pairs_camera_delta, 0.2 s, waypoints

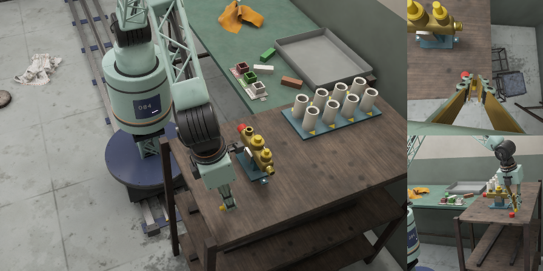R 74 193 1117, 25 65 72, 25 67 -70, 11. Base. Camera 1035, 0 -67 -74

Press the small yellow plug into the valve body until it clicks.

position x=+0 y=-62 z=+15 rotation rx=+3.8 ry=+15.0 rz=-11.4 grip=-11 | base forward=+0 left=+0 turn_left=+0.0
